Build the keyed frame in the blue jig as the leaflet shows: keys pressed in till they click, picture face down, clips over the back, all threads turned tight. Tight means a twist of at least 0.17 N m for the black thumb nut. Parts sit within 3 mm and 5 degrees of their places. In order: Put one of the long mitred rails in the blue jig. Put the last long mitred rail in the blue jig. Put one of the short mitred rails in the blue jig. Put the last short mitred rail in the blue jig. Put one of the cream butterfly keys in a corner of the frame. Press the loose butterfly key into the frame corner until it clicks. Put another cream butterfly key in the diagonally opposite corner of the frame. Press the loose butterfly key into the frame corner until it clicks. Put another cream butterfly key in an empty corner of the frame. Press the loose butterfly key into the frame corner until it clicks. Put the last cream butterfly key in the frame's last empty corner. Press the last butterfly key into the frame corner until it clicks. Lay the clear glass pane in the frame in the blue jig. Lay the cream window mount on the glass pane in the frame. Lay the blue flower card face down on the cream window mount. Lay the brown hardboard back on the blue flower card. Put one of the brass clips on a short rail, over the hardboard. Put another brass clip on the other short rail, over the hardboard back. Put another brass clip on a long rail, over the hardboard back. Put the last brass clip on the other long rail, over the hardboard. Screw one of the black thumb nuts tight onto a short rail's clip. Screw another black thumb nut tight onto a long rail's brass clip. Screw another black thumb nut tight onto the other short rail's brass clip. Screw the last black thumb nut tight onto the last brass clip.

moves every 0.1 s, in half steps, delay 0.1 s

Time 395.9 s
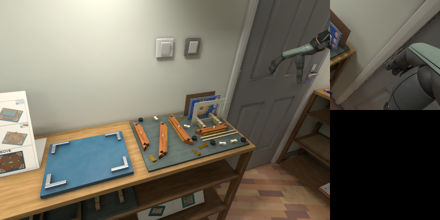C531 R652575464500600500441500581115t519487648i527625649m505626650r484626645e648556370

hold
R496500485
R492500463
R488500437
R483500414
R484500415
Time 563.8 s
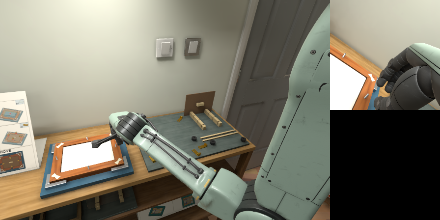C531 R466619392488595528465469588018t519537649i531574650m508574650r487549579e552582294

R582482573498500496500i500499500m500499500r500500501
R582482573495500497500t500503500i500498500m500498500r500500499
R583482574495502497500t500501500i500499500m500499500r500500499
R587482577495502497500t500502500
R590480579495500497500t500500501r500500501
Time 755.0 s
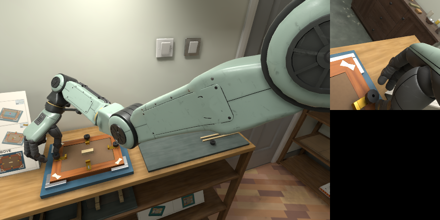C531 R403629373500600500438500422029t515532648i530580650m508580650r487548579e486577347

R521500466t503498501
R500502458t504500500
R480504460
R465504476t503506499
R456504495t500508499
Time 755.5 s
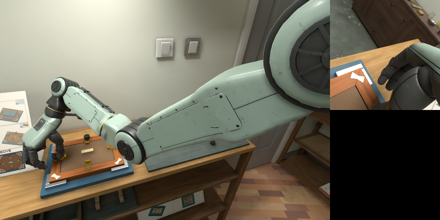C531 R404630365500600500438500422036t522525649i530580650m508580650r487548579e488582342

R459500517t496509499
R470500538
R491498546t490501500
R518500544t492497500
R536498529t495494501
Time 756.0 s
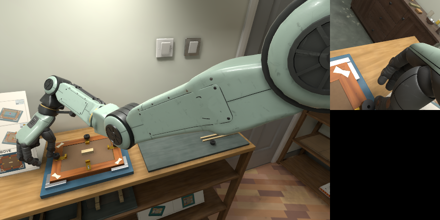C531 R398630372500600500438500422023t517538647i530580650m508580650r487548579e482573348

R544496508t499493501
R538498484t502493501
R522500464t504496501
R498502457
R479504461t504502500
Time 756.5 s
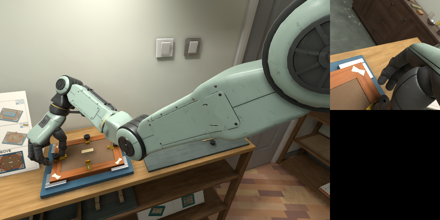C531 R406629368500600501438500422035t516526649i530580650m508580650r487548579e489581344

R465506476t504505500
R455504493t501508499
R459502517t497507499
R470500538t492508498
R492498547t490502499
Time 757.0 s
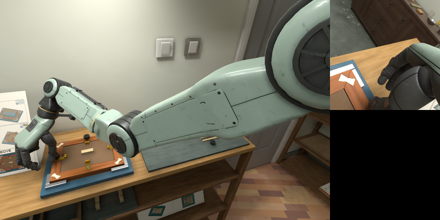C531 R398630366501600500438500422026t526535648i530580650m508580650r487548579e483577343

R517500545t492496500
R536498529t494493501
R544496508t498491502
R540498485t501492502
R525500466t504494502
